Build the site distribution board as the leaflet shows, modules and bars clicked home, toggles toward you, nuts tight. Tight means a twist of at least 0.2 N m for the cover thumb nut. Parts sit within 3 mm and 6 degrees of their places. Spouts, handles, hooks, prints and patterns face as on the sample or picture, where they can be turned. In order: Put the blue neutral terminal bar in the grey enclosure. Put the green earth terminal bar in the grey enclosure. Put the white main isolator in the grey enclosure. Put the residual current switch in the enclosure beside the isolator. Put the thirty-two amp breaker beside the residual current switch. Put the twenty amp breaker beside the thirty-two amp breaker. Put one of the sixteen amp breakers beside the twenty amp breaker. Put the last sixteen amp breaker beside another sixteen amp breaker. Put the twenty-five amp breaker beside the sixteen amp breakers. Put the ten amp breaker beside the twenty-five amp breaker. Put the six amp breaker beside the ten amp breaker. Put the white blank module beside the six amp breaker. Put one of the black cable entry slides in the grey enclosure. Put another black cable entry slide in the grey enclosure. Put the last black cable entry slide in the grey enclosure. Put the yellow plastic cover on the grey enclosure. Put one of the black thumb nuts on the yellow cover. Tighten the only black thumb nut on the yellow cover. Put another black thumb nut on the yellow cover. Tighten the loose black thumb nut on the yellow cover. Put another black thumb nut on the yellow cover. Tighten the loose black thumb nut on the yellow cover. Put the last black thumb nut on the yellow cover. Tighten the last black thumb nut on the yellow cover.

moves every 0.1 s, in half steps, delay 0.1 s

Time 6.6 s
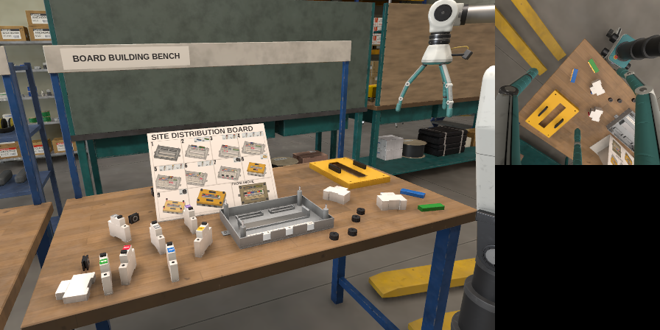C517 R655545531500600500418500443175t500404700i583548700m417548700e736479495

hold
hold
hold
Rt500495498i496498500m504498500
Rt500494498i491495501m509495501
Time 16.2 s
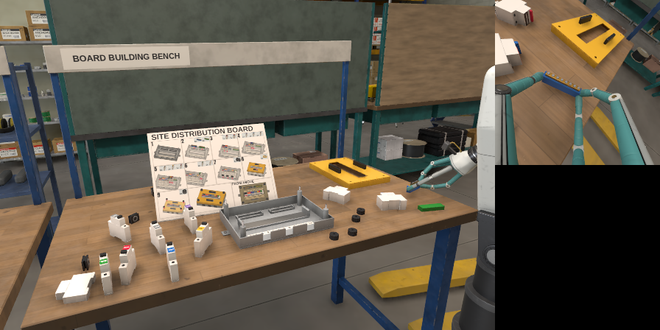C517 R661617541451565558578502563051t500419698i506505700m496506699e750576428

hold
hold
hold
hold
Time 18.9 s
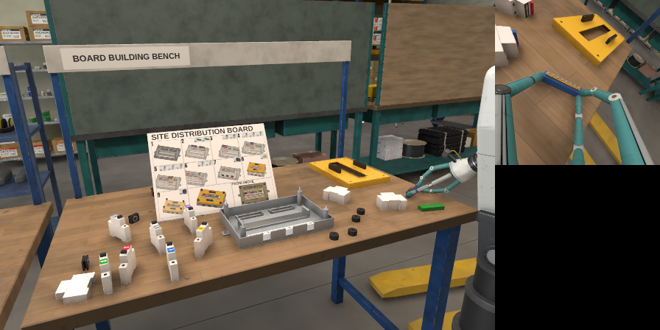C517 R661621542451564559577501563051t500419698i506505700m496505699e749577427

hold
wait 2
Rt500492500i507504500m491505500
Rt500491501i512507500m485508500
Ri515509500m486508499
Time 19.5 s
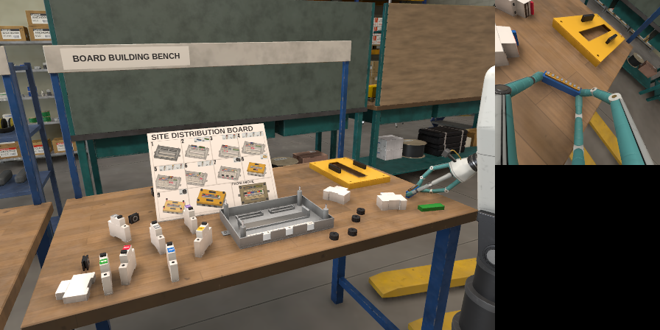C517 R661621542451564559577500564057t500415698i509506700m493506698e750577428

Rt500489499i508505500m484510501
Rt500487497i497499500m484509503
Rt500486497i493496501m485507506
Rt500491497i494496500m491501505
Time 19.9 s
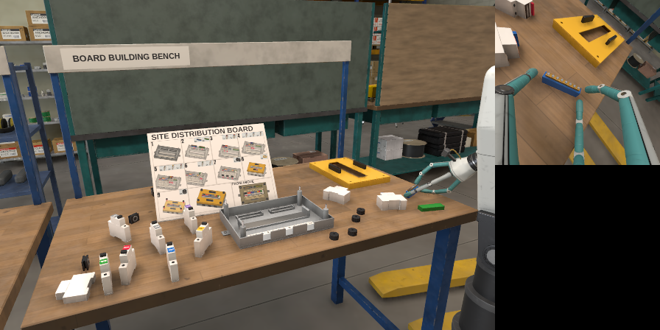C517 R660620542451564559577500564080t500399697i517512700m487512697e750577428

Rt500496499i497498500m495497505
Ri498499500m497494505
Rm496493505
Rm494495503
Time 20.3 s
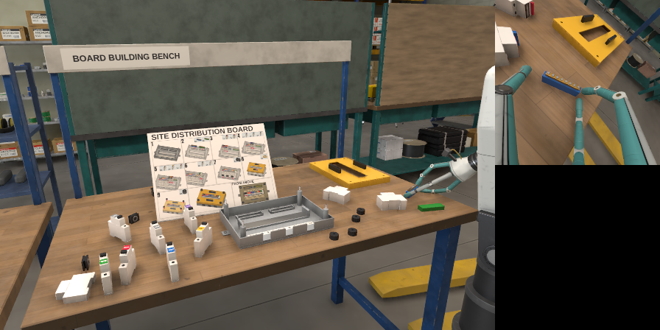C517 R661620542451564559577500564077t500393695i512509700m491508701e750577427

Rm490498501
R496502498m487502498
Rm487504497
Rm489506496
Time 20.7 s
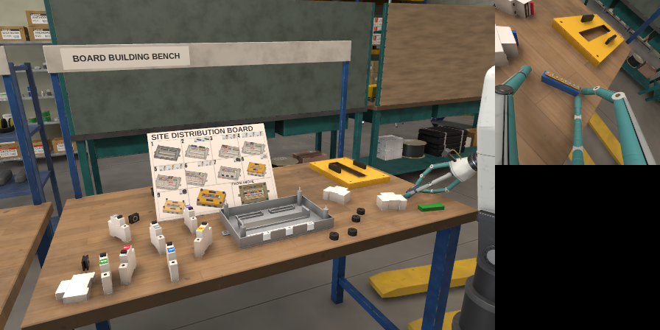C517 R661620542451564559577500564076t500393695i512508700m490506698e750577428

R502502501m488509499
R505500504m488511503
R507490505m493508506
R505474504m502501505
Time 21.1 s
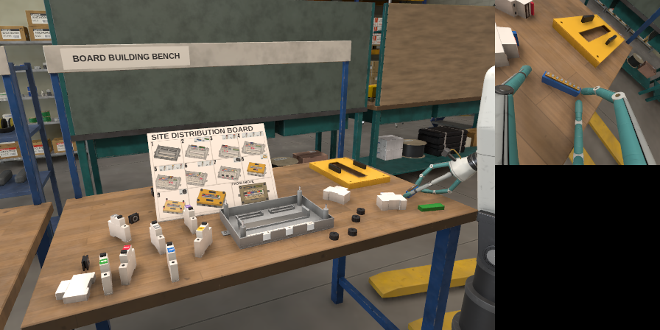C517 R661620542451564559577500564081t500393695i512508700m486513696e750576428

R502444501497502501500m508494504
R496416500493506501500t500501500m508491502
R490406498479516504500t500503501i501500499m501495500
R486414496463528506500t500503502m496499499
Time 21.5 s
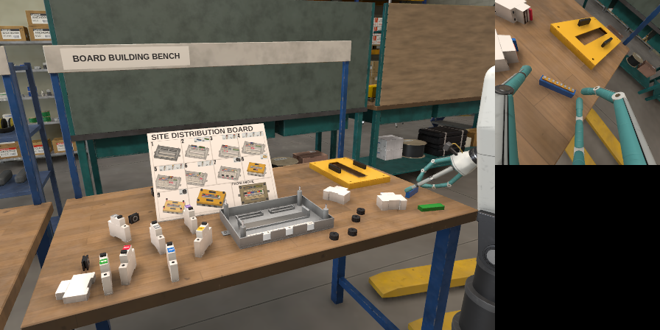C517 R661612543452565559578502562075t500394695i512508700m492508701e751575432

R482440496445546506500t500503502
R477466497431562507500i501499500
R474488495421576505500m499500499
R473500497420584502500t500501500
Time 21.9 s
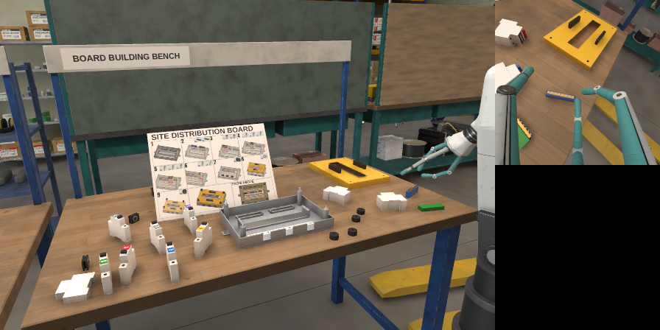C517 R659604541461579547590520539076t500397697i513508700m488508700e750573455

R476504496425588496500m499500500
R476506496430588489500e465414675
R478506495441586485500e461408653
R482506496449580482500e460408631
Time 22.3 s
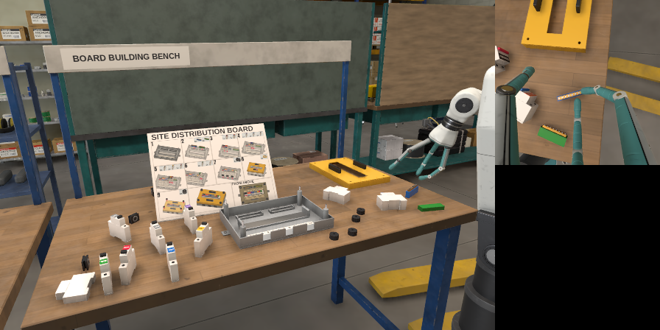C517 R656606539480595525596524486076t500398697i513507700m487508700e744561484

R485508495456576481500e448444604
R485508495460574481500e436476586
R480508496462574477500e427496577
R480506496468564479500e435496563
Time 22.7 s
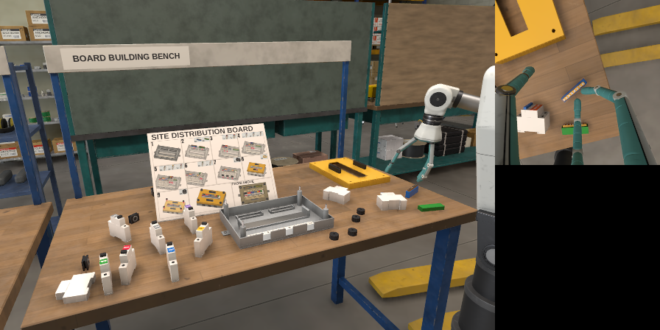C517 R655608538497600506582506444076t500398697i513507700m487508700e735555500

R485504495478548481500e453490547
R491500496488530488500e475488526
R495498496e490490513
hold
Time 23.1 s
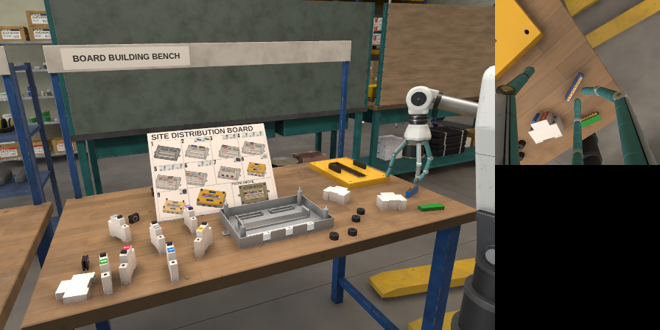C517 R653609537506600493565491425076t500398697i513507700m487508700e728554506

hold
hold
R499498497500500500500
Rt500504502i506504500m494503500
Rt500511502i516509500m484509500
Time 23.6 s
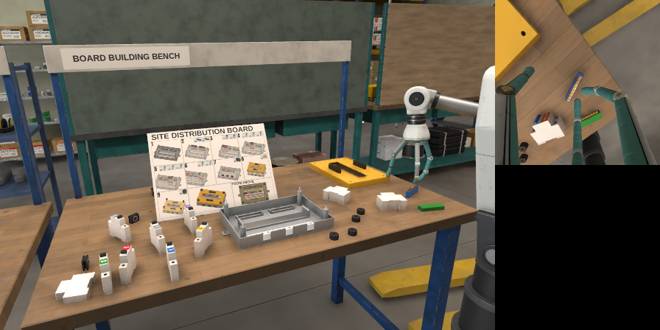C517 R653609537506599492564490424077t500399698i514508700m485509700e728554507

Rt500525507m486508500
Rt500534508
Rt500534505
Rt500533502
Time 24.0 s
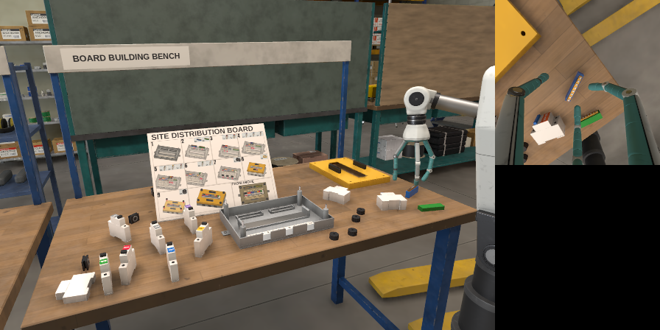C517 R653610537506599492564490424073t500438707i529516700m471516700e728554507

Rt500526499
Rt500520497
Rt500514496
Rt500512495
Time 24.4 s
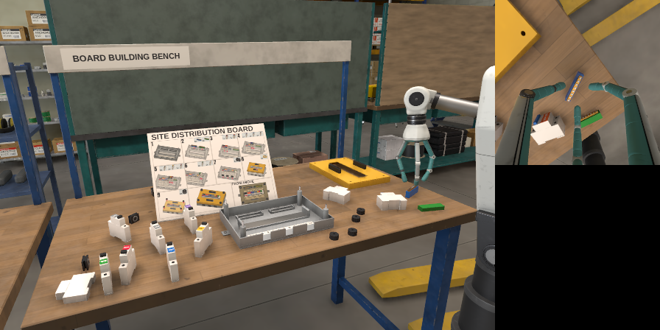C517 R653610537506599492564490424052t500469704i529516700m471517700e728554507

Rt500509496
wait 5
R500496496
hold
hold
hold
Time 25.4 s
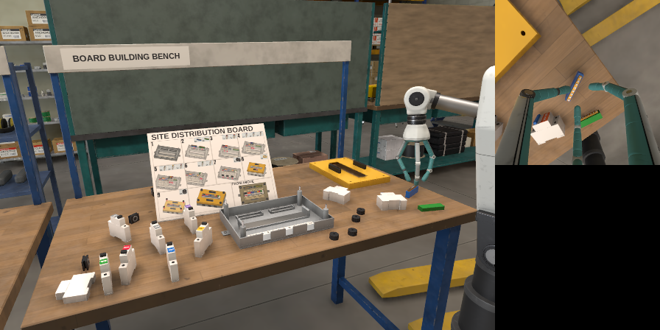C517 R653609537506599492564490424046t500477700i529516700m471517700e728554507

R499500497500498500500
R497506497500496500500e506488501
R497514497500494500500e506484501
R497522497500492500500e509484500
R497530497500492500500
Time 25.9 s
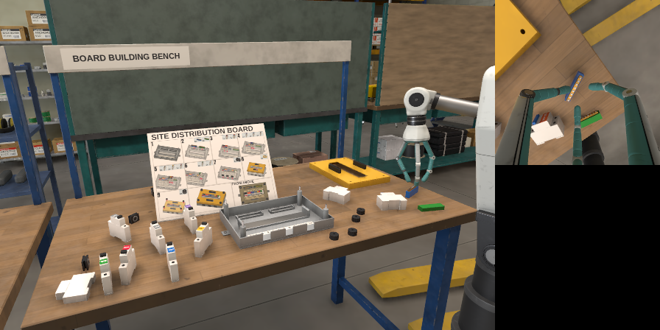C517 R653611536507599492565490425046t500477700i529516700m471517700e728552507

R497538497
R497538497
R496534498
R498524499
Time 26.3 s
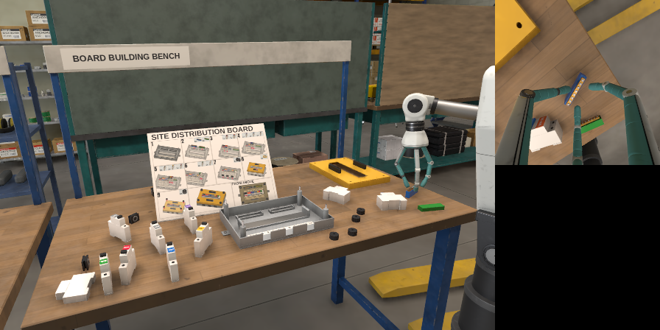C517 R652617536507599492568489427046t500477700i529516700m471517700e728553507

R498514499
R498506499
hold
hold
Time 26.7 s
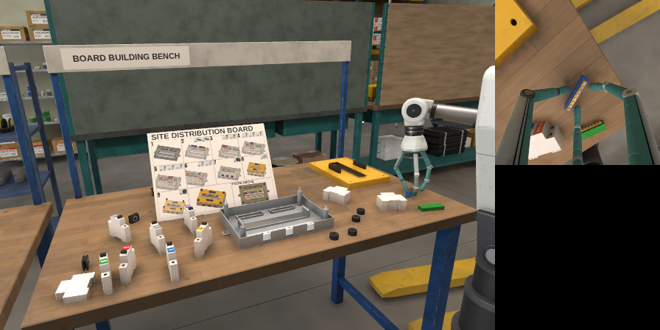C517 R652619537507599492568489427046t500477700i529516700m471517700e728554506

hold
Rt500513500i488494500m511493500
Rt500526493
Rt500527492i491495500
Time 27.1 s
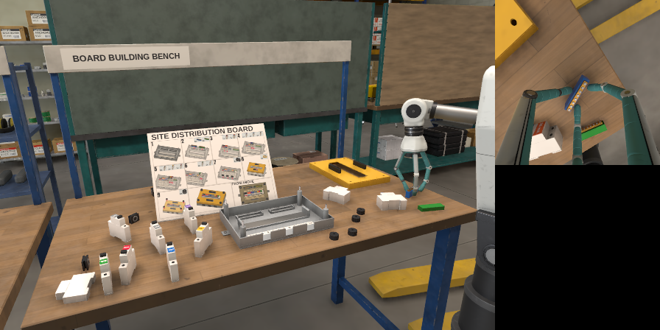C517 R652620537507599492568490427027t500490699i521513700m479513700e728554506

Rt500529487i495495499m506496499
Rt500529486i492488498m510490497
Rt500528485i490480495m513482495
Rt500528485i487472493m514474493
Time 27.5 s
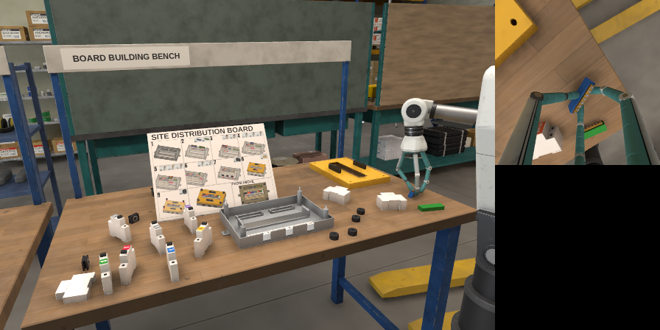C517 R652620537507599492568490427025t500499695i521519701m480520701e728554506

Rt500528485
Rm512474493
hold
hold
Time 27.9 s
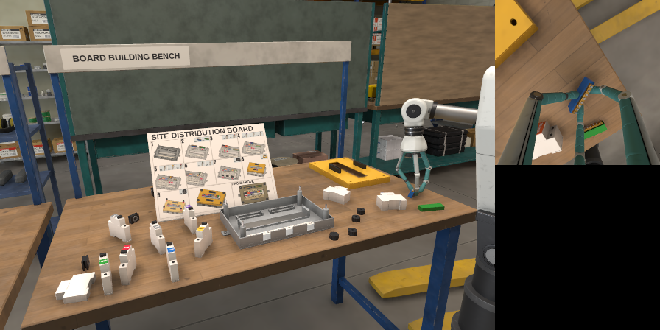C517 R652620537507599492568490427024t500498695i520517701m481518701e728554506

R497486497500498500500
R493472495502496501500
R478450490502488501500
R458432486503478503500e478478525
R425422476505462504500e457472543
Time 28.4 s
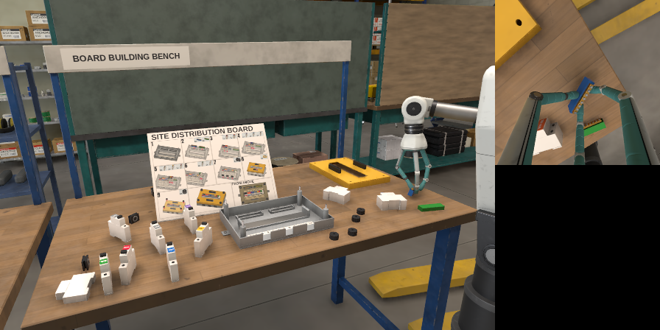C517 R651615536507600493570490429024t500498695i520517701m481518701e726553508

R400422469507448505500e438464556
R373434460508434508500e416468564
R357446457508424508500e400470565
R348458453508418506500e386468566
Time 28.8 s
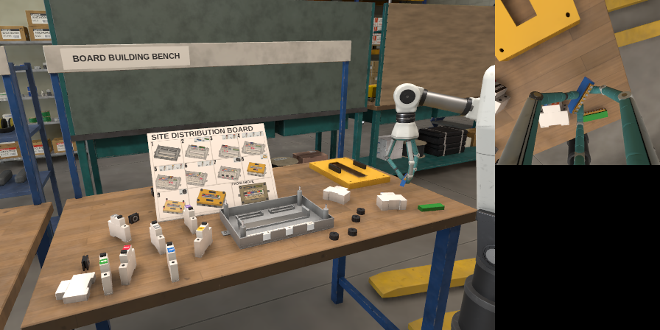C517 R635604532505600498587495451024t500498695i520517701m481518701e714549518

R344466452511416505500e376470559
R342470451512414503500e369464554
R340472452512414503500e363466545
R340472452513414501500e357456538
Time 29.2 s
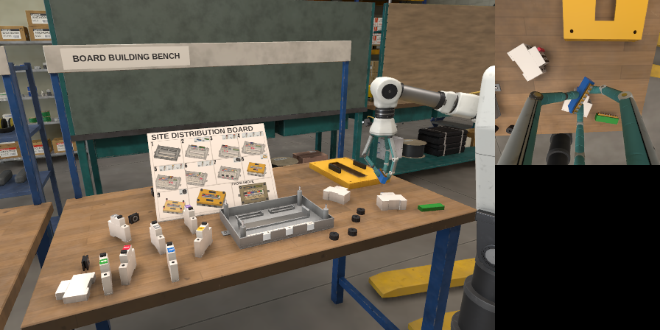C517 R610599526502600505600498495024t500498695i520517701m481518701e692544527

R340474452515416500500e353460527
R342474453516416498500
R341474450516416498500
R341474450515414496500
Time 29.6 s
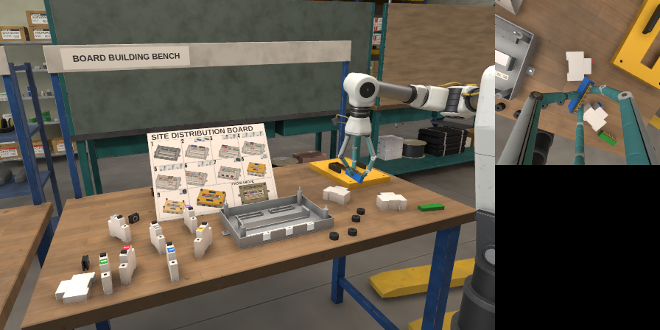C517 R585596519499599512592496540024t500498695i520517701m481518701e668538531

R341476450516416494500
R341480450518416493500
R340486452519416491500
R340494452520416489500
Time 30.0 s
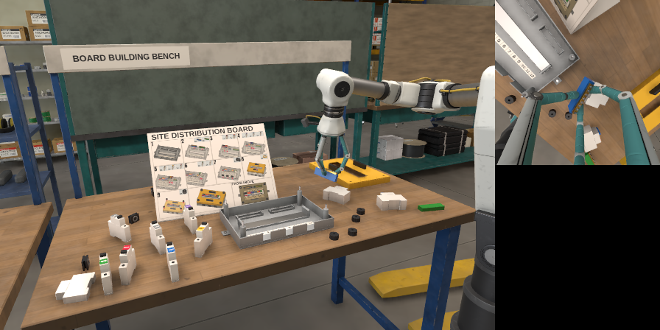C517 R560593513495598519564488576024t500498695i520517701m481518701e643533527

R340504452521416487500
R341512450521416487500
R341516450522416485500
R344520452522418484500
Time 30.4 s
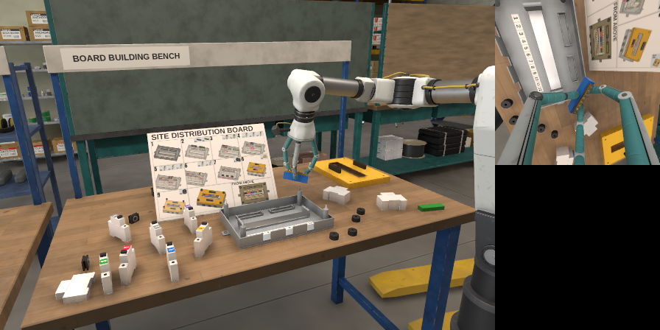C517 R534593506492596527524476594024t500498695i520517701m481518701e620529517

R348526453522422484500
R367542459520432485500
R389562465516442487500
R423580475512460492500
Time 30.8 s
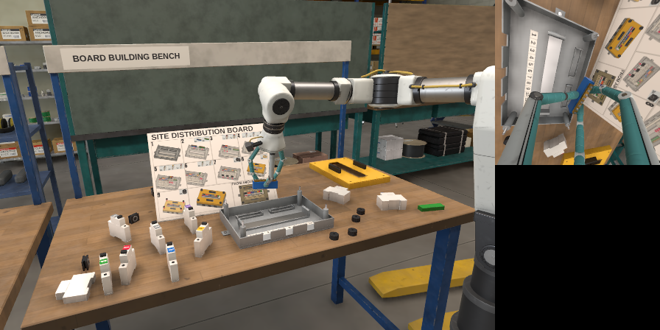C517 R511598500489594533482465592024t500498695i520517701m481518701e602527502

R453588484509474495500
R477578492
R491558496
R497536497
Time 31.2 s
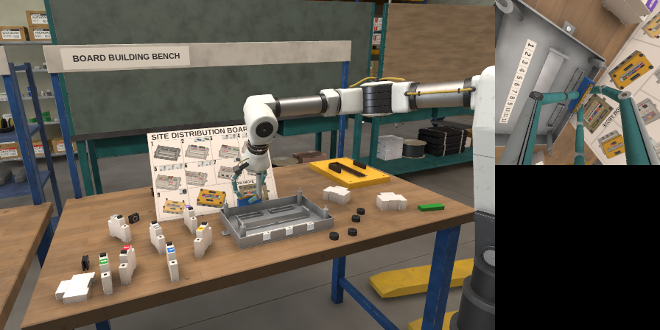C517 R503611498488593536468462587024t500498695i520517701m481518701e597533496

R501516498
hold
hold
hold
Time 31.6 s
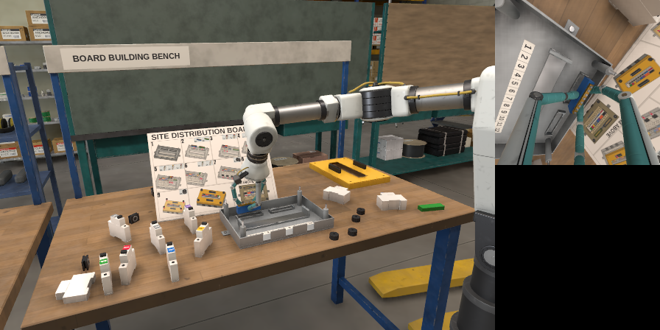C517 R503615498487592536468462587024t500498695i520517701m481518701e597534496

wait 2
R503500499497500501500
R503502499496500500500
R503506499494502499500
R503510499492502499500
